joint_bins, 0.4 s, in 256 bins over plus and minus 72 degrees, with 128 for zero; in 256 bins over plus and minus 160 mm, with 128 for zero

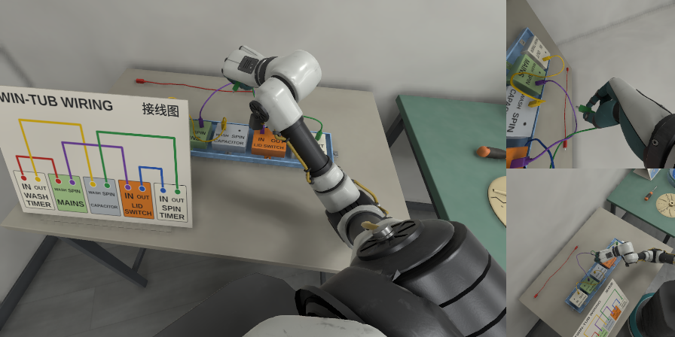R joints 20 33 127 25 -71 -20, 547 -331 199, 59 -32 -75, 76 53 37, 2, tips 14 35 125, 16 58 126, 7 45 65, -10 42 57, -22 42 52. Torso joints 315. Base. Camera 82 -48 557, 48 -36 -80, -56 -83 3

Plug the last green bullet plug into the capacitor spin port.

110 139 130 146 143 86 1 128 127 129 129 129 128 128 128 129 128 128 128 129 127 129 128 128 128 128
